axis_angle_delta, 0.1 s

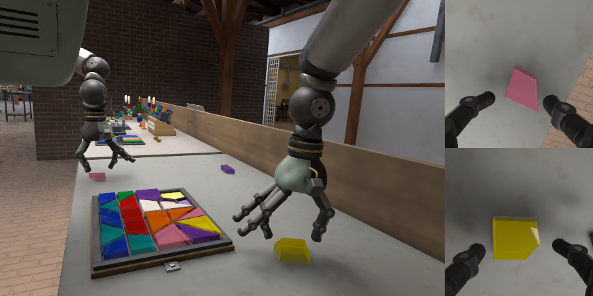R 457 -231 49, -4 2 -100, -87 49 4, 74, tips 0 -47 145, 23 98 133, 0 45 147, -23 103 129. L 228 390 46, 4 0 -100, -100 -9 -4, 52, tips 0 36 145, 23 -101 131, 0 -34 146, -23 -99 132. Base. Camera 69 -568 298, 54 82 -19, 84 -54 5

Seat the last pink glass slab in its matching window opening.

right position: 0.0 0.0 0.0; rotation: 0.96 0.27 0.07 0.1; gripper: 7.5; thumb: 0.0 -0.1 0.0; index: 0.0 0.4 -0.4; middle: 0.0 0.0 0.0; ring: 0.0 0.0 0.0
left position: 0.1 -0.1 -0.1; gripper: 5.3; index: 0.0 -0.2 -0.2; middle: 0.0 0.0 0.0; ring: 0.0 -0.3 -0.3
base: 0.0 0.0 0.0
